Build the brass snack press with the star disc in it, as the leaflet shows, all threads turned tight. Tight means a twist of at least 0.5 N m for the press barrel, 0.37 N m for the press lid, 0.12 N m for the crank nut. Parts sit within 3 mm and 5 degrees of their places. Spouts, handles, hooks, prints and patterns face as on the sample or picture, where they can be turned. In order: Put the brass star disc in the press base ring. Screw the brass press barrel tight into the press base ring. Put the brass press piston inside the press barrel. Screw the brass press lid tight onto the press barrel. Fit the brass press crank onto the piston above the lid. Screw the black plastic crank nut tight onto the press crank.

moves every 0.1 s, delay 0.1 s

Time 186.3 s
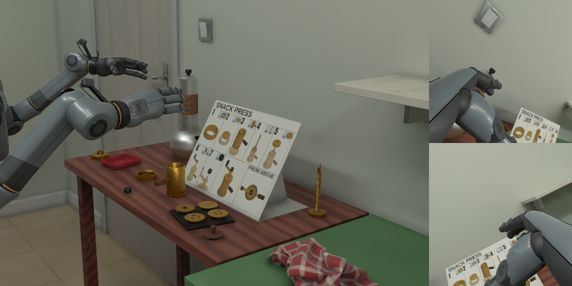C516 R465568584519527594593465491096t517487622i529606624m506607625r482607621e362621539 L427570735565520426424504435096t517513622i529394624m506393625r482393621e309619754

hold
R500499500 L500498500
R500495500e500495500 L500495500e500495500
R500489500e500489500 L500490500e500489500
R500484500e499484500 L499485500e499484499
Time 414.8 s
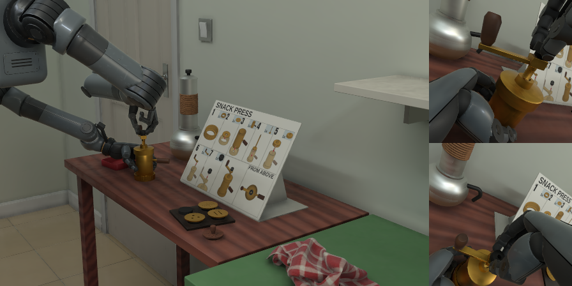C516 R443613695501600500600499509013t517529624i525560625m506558624r486543557e454564609 L441644695553547430420500440049t517487623i526421625m506420625r486457557e317581713

hold
hold
R500501500t503523492i499487495m500491496
R500499500t501507498i500496499m500497499
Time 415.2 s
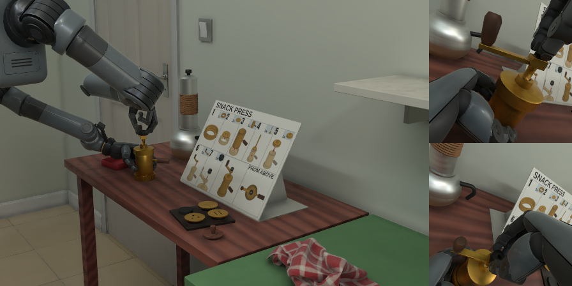C516 R443613695501600500600499504013t517530624i525560625m506558624r486543557e453564610 L440644695553547430420500440049t517487623i526421625m506420625r486457557e317581713

Rt500499500i500501500m500501500
R500499500500498500500t500499500i500501500m500501500
R499500500500488500500t500499500i500501500m500502500
R499500500500476500500t500498500i500502500m500502500
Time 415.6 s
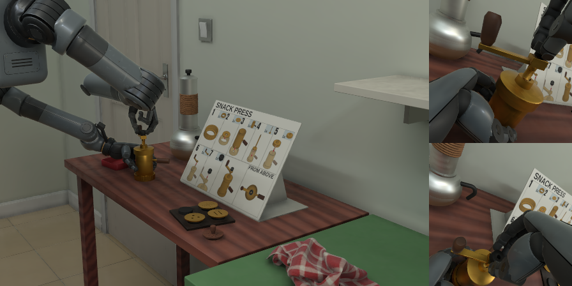C516 R443613695500600499600500507018t517527624i525563625m506560624r486543557e453564610 L441644695553547430420500439049t517487623i526421625m506420625r486457557e317581713

R500500500500463500500t500495500i501507500m500507500r500499502e520476474
R500500500500453500500t500493500i501510499m500512500r500498506
R499500500500449500500t500496500i501507500r500497507
R499499499501448500500t500499500i500502500m500505500r500499506e518461468
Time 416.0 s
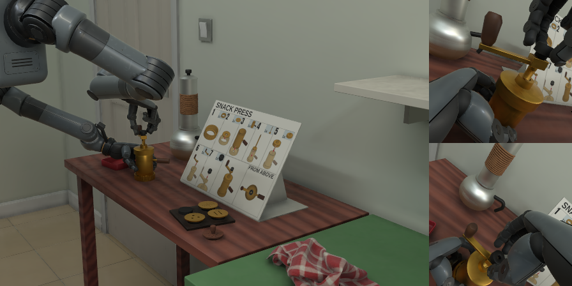C516 R443613695501600498579500561032t517522624i526571625m506570624r487541561e460555600 L441644695553547430420500439049t518487623i526421625m506421625r486457557e317581713

R499499499501448501500m500501500r500500504 Lt504457486i499522496
R499500499500448501500m500499500
R499500499500449501500
R500499500500451501500r500500501
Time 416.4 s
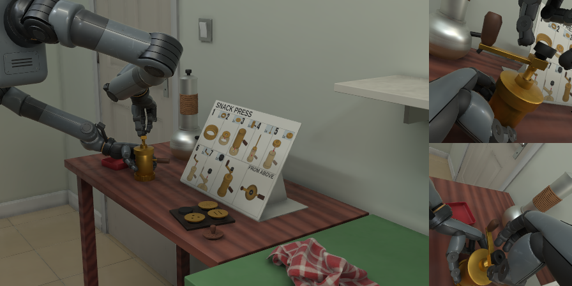C516 R443613695502600499506501600034t517521624i526571625m506572624r487541566e468535590 L441644695554547430420500439049t517487623i526421625m506420625r486457557e317581713

R501499501500459501500
R501499501501468501500e507458525
R501500500500474501500
R502499500500475500500e502476524
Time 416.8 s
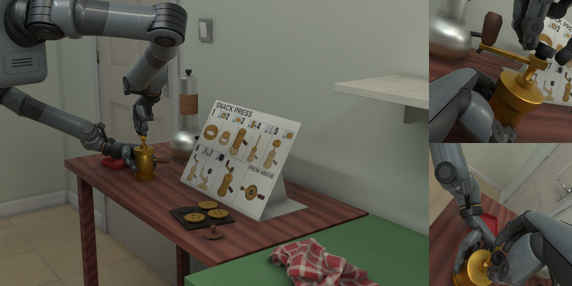C516 R443612695501600501460500592034t517522624i526571625m506572624r487541567e471522596 L441644695554547430421500439049t517487623i526421625m506420625r486457557e317581712

R502499500500473500500
R499500499499471500500
R498500499499470500500
R498500499499466500500
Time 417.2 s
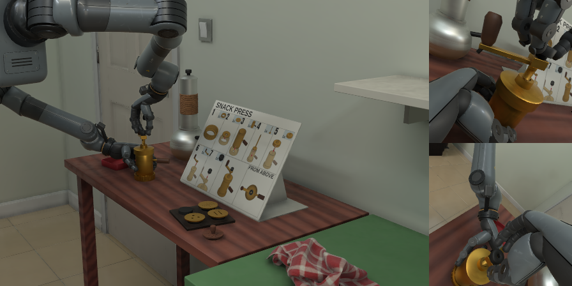C516 R443612695501600501427501569033t517522624i526571625m506572624r487541567e471517604 L441644695554547430420500439049t517487623i526421625m506420625r486457557e317580713

R499499500500457501500
R500500500500451501500e493516535
R501500500500448500500
R501500500499448499500
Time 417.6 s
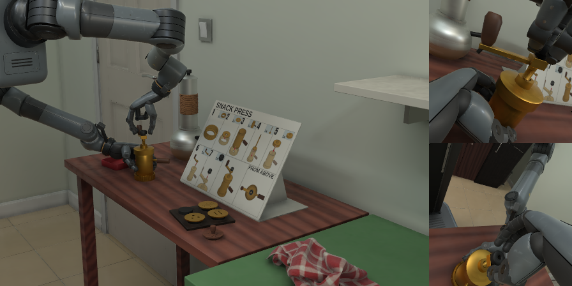C516 R443612695500600501401500512033t517522624i526571625m506572624r487541567e469525614 L441644695554547430421500439049t517487623i526421625m506421625r486457557e317581712

R500500500499448499500e484507543
R501500500499448499500
R502500500500448499500e483500536
R501501500500448499500
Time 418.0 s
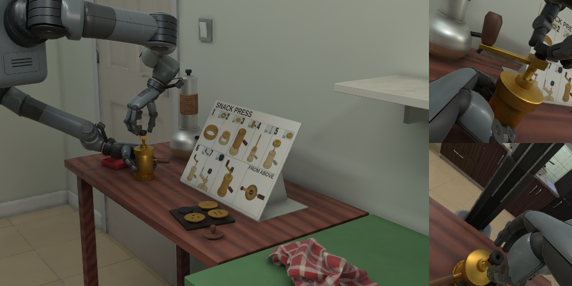C516 R442611695499600501420500439033t517522624i526571625m506572624r487541567e463529631 L441644695554547430421500439049t517487623i526421625m506420625r486457557e317581712

R501501500500448498500
R502501500500448498500e489494518
R502500500500448499500
R501500501500452499500
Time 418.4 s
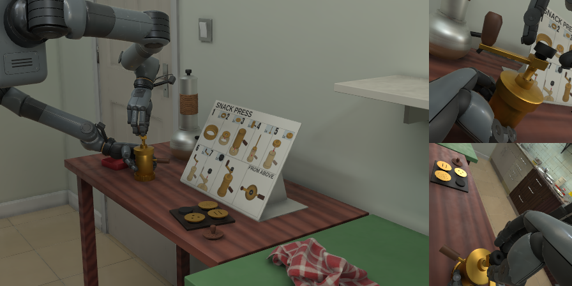C516 R443612695499600501485501401033t517522624i526571625m506572624r487541567e457528641 L441644695554547430421500439049t517487623i526421625m506420625r486457557e317581712

R500500501500461499500e498491504
R500500500500474499500
R500500500500488499500
hold
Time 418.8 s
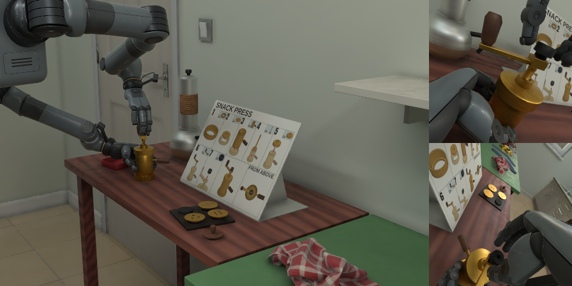C516 R443612695500600500534500406033t517522624i526571625m506572624r487541567e456524644 L441644695554547430420500439049t517487623i526421625m506420625r486457557e317580713

hold
hold
Re501504498
Re502514494
R500500501e502524490
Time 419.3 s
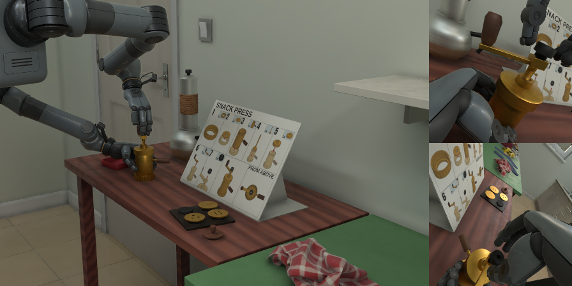C516 R443612695500600500535500406033t517522624i526571625m506572624r487541567e456527643 L441644695554547430421500439049t517487623i526421625m506420625r486457557e317581712

Re501526489
Re500522490
hold
R500500500
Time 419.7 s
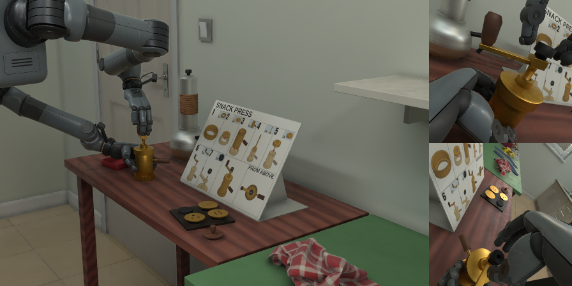C516 R443612695500600500535500406033t517522624i526571625m506572624r487541567e456535639 L441644695554547430420500439049t517487623i526421625m506420625r486457557e317581713

hold
hold
Rt500505500i500495500m500496500
R501501499t500506500i499494500m500495500e501496500
Ri499493500m500495500e501495501
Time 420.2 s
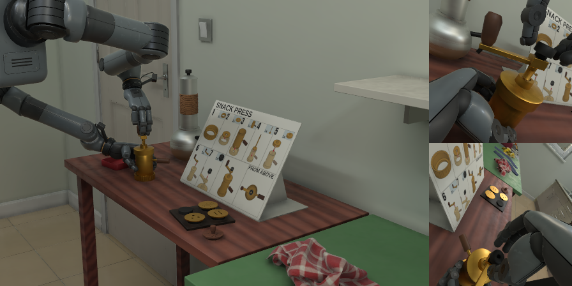C516 R443612695500600500535500406029t517524624i525569625m506569624r487541567e456535639 L441644695554547430420500439049t517487623i526421625m506420625r486457557e317580713

Rt500505500i499493500m500495500
Rt500504500i499493500m500495500
R500500500500502501500t500500499i499493499m500495500
R500501499500511501500i500498499m500495500e500494503
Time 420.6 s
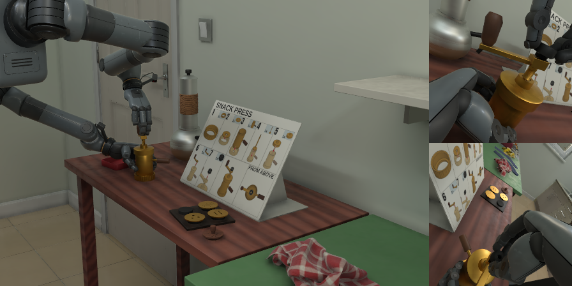C516 R443612695500600500534500406018t517528624i525561626m506563625r487541567e457534639 L441644695554547430420500439049t517487623i526421625m506420625r486457557e317581713

R500502499500523500500m500495500
R500502500500537500500t501509499i500495499m500499499e499502501
R499503500500546500500t502520495i499490497m500495497r500500497
R500503500500550500500t503529490i499485494m500490494
